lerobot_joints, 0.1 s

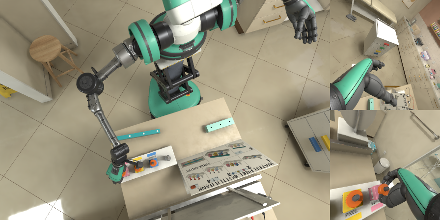R joints 46 80 -48 87 50 -65 65, 502 -577 126, 1 1 -100, 63 -77 0, 31, tips 15 24 124, 24 69 125, 7 71 125, -9 40 60, -21 39 54. L joints 52 117 3 133 -84 76 -26, 385 316 544, 86 -39 -34, -22 -87 44, 96, tips 15 12 123, 21 -106 124, 4 -106 125, -13 -107 122, -28 -104 102. Torso joints 295. Base. Camera 543 -348 1110, -24 12 -96, 45 89 0
{"right_j1.pos": 46.4, "right_j2.pos": 80.0, "right_j3.pos": -47.7, "right_j4.pos": 87.3, "right_j5.pos": 50.0, "right_j6.pos": -65.0, "right_j7.pos": 64.7, "right_grip.pos": 32, "right_thumb_x.pos": 14.7, "right_thumb_y.pos": 24.5, "right_thumb_z.pos": 124.0, "right_index_x.pos": 23.9, "right_index_y.pos": 69.2, "right_index_z.pos": 124.9, "right_middle_x.pos": 6.7, "right_middle_y.pos": 70.8, "right_middle_z.pos": 125.2, "right_ring_x.pos": -9.3, "right_ring_y.pos": 39.8, "right_ring_z.pos": 60.0, "right_little_x.pos": -21.2, "right_little_y.pos": 39.2, "right_little_z.pos": 54.5, "left_j1.pos": 52.1, "left_j2.pos": 116.6, "left_j3.pos": 2.5, "left_j4.pos": 133.2, "left_j5.pos": -84.1, "left_j6.pos": 75.9, "left_j7.pos": -26.3, "left_grip.pos": 100, "left_thumb_x.pos": 15.0, "left_thumb_y.pos": 12.0, "left_thumb_z.pos": 123.1, "left_index_x.pos": 21.1, "left_index_y.pos": -105.6, "left_index_z.pos": 124.2, "left_middle_x.pos": 4.0, "left_middle_y.pos": -106.2, "left_middle_z.pos": 125.3, "left_ring_x.pos": -12.6, "left_ring_y.pos": -106.9, "left_ring_z.pos": 121.5, "left_little_x.pos": -28.1, "left_little_y.pos": -104.4, "left_little_z.pos": 102.2, "t1.pos": 294.9, "forward.pos": 0.0, "left.pos": 0.0, "turn_left.pos": 0.0}

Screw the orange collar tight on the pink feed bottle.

{"right_j1.pos": 43.5, "right_j2.pos": 84.8, "right_j3.pos": -47.6, "right_j4.pos": 85.4, "right_j5.pos": 66.2, "right_j6.pos": -49.4, "right_j7.pos": 35.4, "right_grip.pos": 34, "right_thumb_x.pos": 14.4, "right_thumb_y.pos": 23.1, "right_thumb_z.pos": 124.0, "right_index_x.pos": 23.9, "right_index_y.pos": 71.2, "right_index_z.pos": 124.9, "right_middle_x.pos": 6.6, "right_middle_y.pos": 72.8, "right_middle_z.pos": 125.2, "right_ring_x.pos": -9.5, "right_ring_y.pos": 40.1, "right_ring_z.pos": 59.3, "right_little_x.pos": -20.9, "right_little_y.pos": 39.2, "right_little_z.pos": 54.8, "left_j1.pos": 52.0, "left_j2.pos": 116.6, "left_j3.pos": 2.6, "left_j4.pos": 133.2, "left_j5.pos": -84.2, "left_j6.pos": 75.9, "left_j7.pos": -26.3, "left_grip.pos": 100, "left_thumb_x.pos": 15.0, "left_thumb_y.pos": 11.9, "left_thumb_z.pos": 123.1, "left_index_x.pos": 21.1, "left_index_y.pos": -105.6, "left_index_z.pos": 124.2, "left_middle_x.pos": 3.9, "left_middle_y.pos": -106.2, "left_middle_z.pos": 125.3, "left_ring_x.pos": -12.6, "left_ring_y.pos": -106.9, "left_ring_z.pos": 121.5, "left_little_x.pos": -28.2, "left_little_y.pos": -104.4, "left_little_z.pos": 102.2, "t1.pos": 294.9, "forward.pos": 0.0, "left.pos": 0.0, "turn_left.pos": 0.0}
